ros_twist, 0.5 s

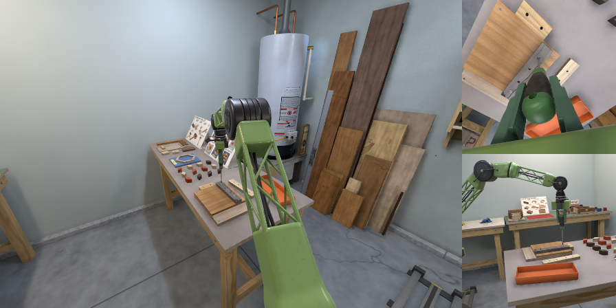R 1023 51 209, 0 0 -100, 97 -23 0, 32. Base. Camera 31 178 670, 91 -17 -38, -19 -98 0

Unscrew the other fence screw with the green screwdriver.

twist: {linear: {x: 0.000, y: 0.000, z: 0.001}, angular: {x: 0.00, y: 0.00, z: -1.52}}
gripper: {position: 0.023}
cmd_vel: {linear: {x: 0.000, y: 0.000}, angular: {z: 0.000}}
